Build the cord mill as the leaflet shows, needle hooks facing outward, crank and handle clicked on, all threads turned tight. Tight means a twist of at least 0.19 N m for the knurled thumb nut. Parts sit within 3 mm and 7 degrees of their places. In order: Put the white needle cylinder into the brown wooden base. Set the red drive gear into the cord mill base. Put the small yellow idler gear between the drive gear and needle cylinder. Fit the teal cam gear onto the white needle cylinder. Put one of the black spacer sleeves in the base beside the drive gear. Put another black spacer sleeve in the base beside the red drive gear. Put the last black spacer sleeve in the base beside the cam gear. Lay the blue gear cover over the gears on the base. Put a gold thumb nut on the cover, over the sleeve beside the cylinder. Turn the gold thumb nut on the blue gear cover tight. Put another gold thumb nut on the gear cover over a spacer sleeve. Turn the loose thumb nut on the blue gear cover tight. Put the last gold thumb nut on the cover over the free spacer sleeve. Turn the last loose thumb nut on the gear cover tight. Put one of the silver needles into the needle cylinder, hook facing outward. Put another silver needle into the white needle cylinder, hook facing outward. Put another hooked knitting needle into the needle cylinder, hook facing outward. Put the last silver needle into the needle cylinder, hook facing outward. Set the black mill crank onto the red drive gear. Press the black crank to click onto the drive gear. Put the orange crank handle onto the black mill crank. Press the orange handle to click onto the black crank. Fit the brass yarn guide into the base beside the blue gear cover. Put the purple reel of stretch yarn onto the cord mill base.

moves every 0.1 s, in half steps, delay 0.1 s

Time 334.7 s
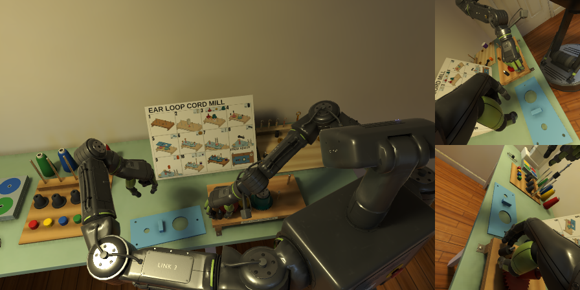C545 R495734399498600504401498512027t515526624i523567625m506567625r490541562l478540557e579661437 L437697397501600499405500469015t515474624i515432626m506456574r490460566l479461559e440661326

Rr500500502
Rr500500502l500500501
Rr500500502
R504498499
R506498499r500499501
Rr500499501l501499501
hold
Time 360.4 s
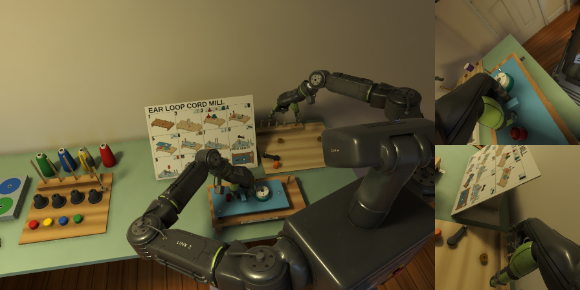C545 R563714501500600499405501530070t515489623i516605624m505544580r490541566l479539559e637653442 L514727414504600501401505486013t515473624i515434625m507456574r490459566l479461560e451679349

hold
R498510498t500511501i500489501 L499492496
R501534496 L499474496e496484501
R501564496t500514501i500487501 L493458493500498498500t500499500e491478495
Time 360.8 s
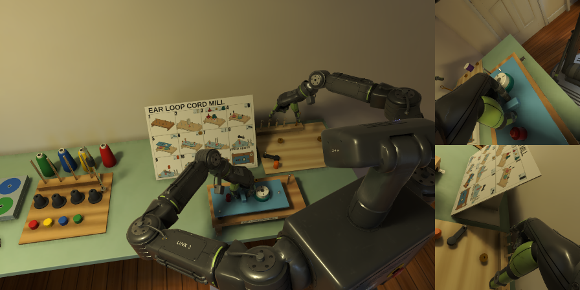C545 R563715501500600499405501530068t515490624i515603625m506544575r490541566l479539559e637654442 L514727414504600501401504486014t515474625i515434625m507456574r490459566l479461560e451679349

R501586496t500512500i500487500 L480454483500494500500e483476479
R499588496t500513500i500487500 L459456464500488500500t501506499i500492500e472476454
R499572496t500513500i500488500 L437460447500482500500e462476422
R499546496t500512500i500489500 L422464435498478500500e464476408
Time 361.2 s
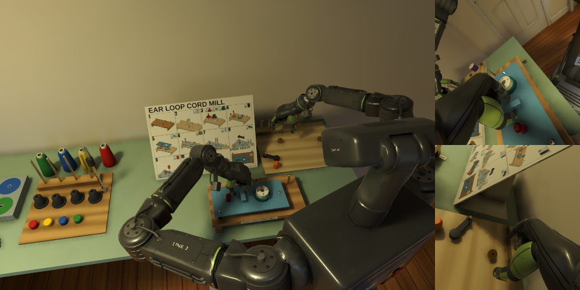C545 R563732500500600498405501530042t515507624i515584625m506544575r490541566l479539559e635662443 L510718410504600501402505481015t515474625i515433625m507456574r490459566l479461560e447674344

R499518496t500509500i500495500 L419464432498478502500t500503500e469474401
Rt500502500i500495500 L418466434498478502500e477470402
R502496498t500502500 L418466434498476500500
Rt500500499 L420468434498476500500
